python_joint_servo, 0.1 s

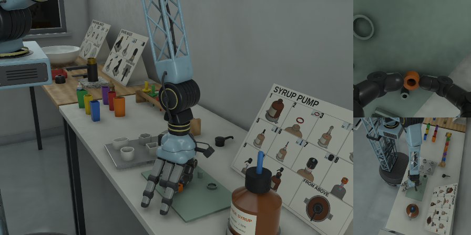R joints 43 53 -6 113 19 15 83, 442 -433 15, -1 0 -100, -85 -52 0, 20, tips 0 -24 157, 30 115 165, 0 19 159, -30 115 165. Torso joints 619. Camera 40 -1246 576, 41 84 -36, 90 -44 0
arm.servo_j([0.752, 0.921, -0.112, 1.976, 0.331, 0.265, 1.453])
arm.gripper.move(0.020)
arm.move_thumb(0.000, -0.024, 0.157)
arm.move_index(0.030, 0.115, 0.165)
arm.move_middle(0.000, 0.019, 0.159)
arm.move_ring(-0.030, 0.115, 0.165)
torso.move(0.619)

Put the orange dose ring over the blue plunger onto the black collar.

arm.servo_j([0.737, 0.875, -0.135, 1.981, 0.333, 0.309, 1.463])
arm.gripper.move(0.005)
arm.move_thumb(0.000, -0.021, 0.156)
arm.move_index(0.030, 0.107, 0.170)
arm.move_middle(0.000, 0.014, 0.157)
arm.move_ring(-0.030, 0.107, 0.170)
